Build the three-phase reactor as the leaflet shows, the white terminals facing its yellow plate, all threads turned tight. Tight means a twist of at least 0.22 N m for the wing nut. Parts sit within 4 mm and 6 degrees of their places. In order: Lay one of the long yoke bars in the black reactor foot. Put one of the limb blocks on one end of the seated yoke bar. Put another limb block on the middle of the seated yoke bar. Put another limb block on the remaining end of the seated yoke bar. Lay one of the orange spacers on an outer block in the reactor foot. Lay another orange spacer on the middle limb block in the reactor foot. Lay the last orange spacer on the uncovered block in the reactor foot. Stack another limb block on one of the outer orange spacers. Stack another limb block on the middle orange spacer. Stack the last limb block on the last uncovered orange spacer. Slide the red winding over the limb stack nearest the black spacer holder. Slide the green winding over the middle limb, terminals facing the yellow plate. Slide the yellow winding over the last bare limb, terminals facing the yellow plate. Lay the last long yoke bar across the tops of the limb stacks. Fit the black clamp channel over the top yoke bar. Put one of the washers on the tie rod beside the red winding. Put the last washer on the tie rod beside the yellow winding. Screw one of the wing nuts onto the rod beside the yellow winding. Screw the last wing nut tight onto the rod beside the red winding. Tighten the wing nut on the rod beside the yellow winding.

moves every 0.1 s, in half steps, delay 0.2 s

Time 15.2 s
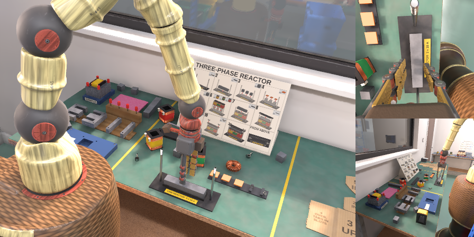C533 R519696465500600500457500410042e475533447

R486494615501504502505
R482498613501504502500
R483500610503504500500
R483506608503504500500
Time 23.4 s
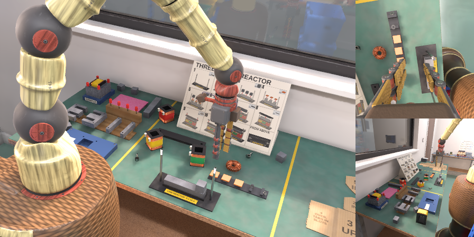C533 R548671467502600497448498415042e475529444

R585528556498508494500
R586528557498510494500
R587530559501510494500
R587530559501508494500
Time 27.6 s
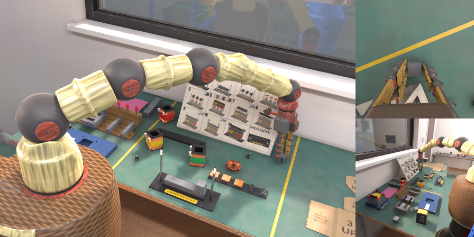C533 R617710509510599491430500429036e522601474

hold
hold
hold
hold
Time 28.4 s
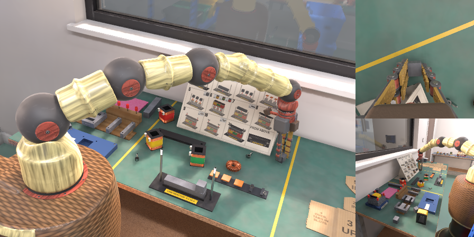C533 R617710509510599491430500429029e522601474

R488426504499498498500
R476408501500496500500
R453416489500494500500
R431440473500492500500
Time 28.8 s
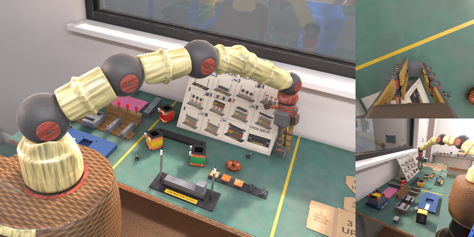C533 R616701510511599490430500428029e520595474

R415464460498490501500
R406476455498492501500
R399488450500492503500
R399490450500492503500
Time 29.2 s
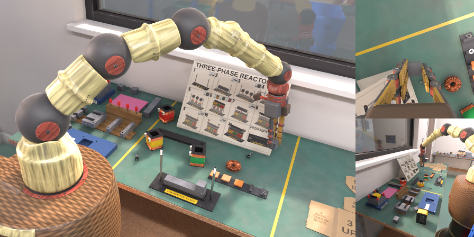C533 R602690504512599491435501424029e512572470

R399490447500492503500e459436477
R399490450498492501500e457440478
R399490450498490501500e455446479
R399494450498490501500e453452479
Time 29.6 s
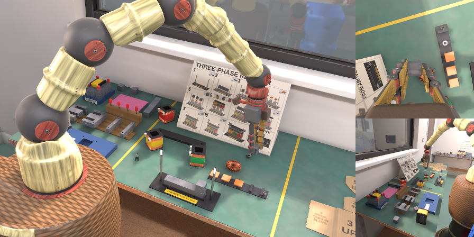C533 R581689494512599492440501420029e500555464

R399492450498492501500
R399490450500492503500
R399490450500492503500
R401490448498492501500
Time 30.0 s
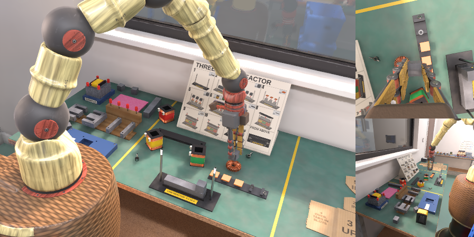C533 R560688484513599493445501416029e489543458

R399492450498492501500
R399492450498490501500
R399494450498490501500
R402500450498492501500
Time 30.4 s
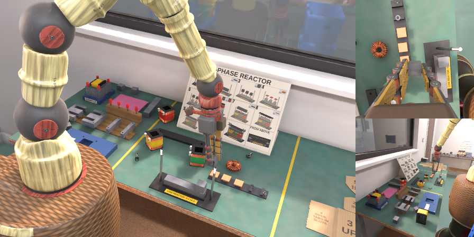C533 R539687473513599494451501413029e477534452

R418522458498492501500
R441550470498494501500
R468558485500496503500
R489546496
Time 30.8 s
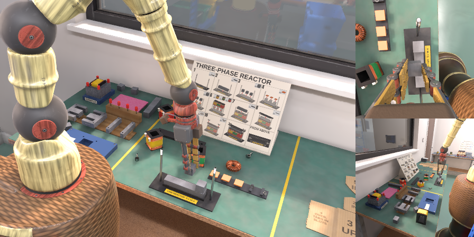C533 R521690464513599494457500410029e467529447

R499522498
hold
hold
R496494498
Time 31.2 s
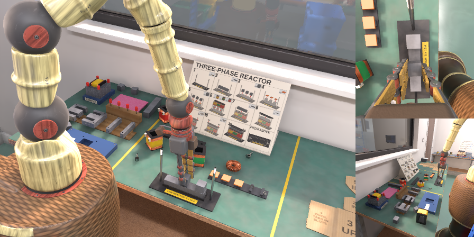C533 R519699463512599494458499409029e472535449

hold
hold
hold
hold
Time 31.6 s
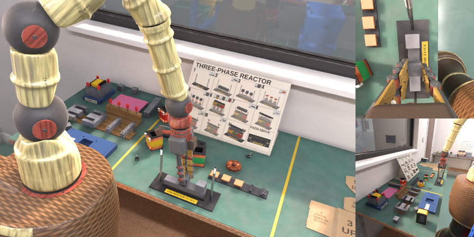C533 R518699463512599494458500409029e471535449

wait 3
R498496501
hold
hold
R499496498
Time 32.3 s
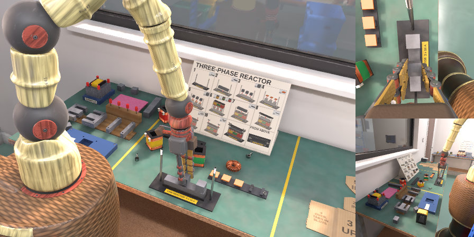C533 R518699463512599494458500409029e472535449

hold
R499498498
R499500498
R499502498
R497502500
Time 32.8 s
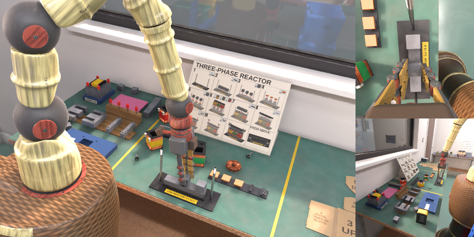C533 R519699463512599494458500409029e472535449

R497502500
hold
hold
R497498500499500498513
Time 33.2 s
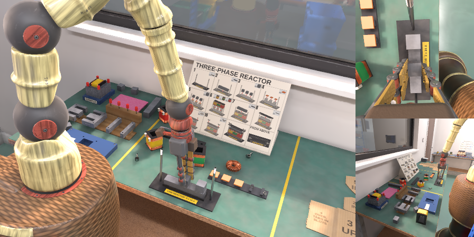C533 R519701463512599494458500409029e472536449

hold
R497498500500500500500
hold
hold
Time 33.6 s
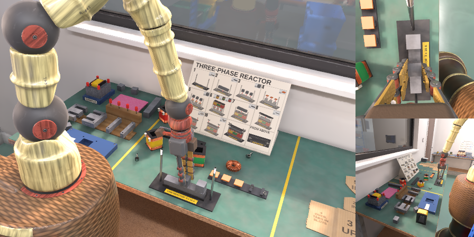C533 R519701463513599493457500409029e472536450

hold
hold
hold
hold
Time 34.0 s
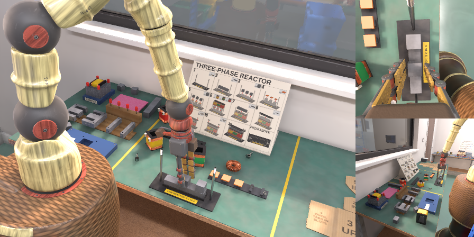C533 R519701463512599494458499409042e472536450

hold
R496480501
R493458501
R490426503
R485402507
R480388510501498502500
